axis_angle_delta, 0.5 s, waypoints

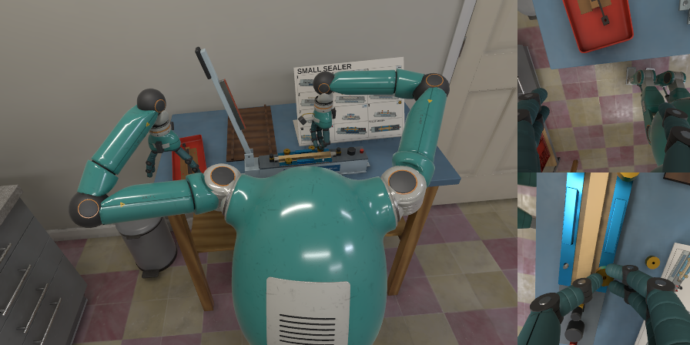R 426 -43 93, -2 2 -100, 91 40 -1, 4, tips 0 -10 144, 12 10 146, -12 13 146. L 183 404 173, 0 0 -100, 0 -100 0, 126, tips 0 75 145, 12 -74 147, -12 -74 147. Base. Camera -548 11 826, 74 13 -66, 11 -99 -8

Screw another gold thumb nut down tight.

right rotation: 0.19 -0.15 -0.97 0.3; gripper: 1.8; thumb: 0.0 -0.9 0.2; index: 0.0 0.8 0.1; middle: 0.0 0.5 0.0
left position: 0.0 0.0 0.0
base: 0.0 0.0 0.0
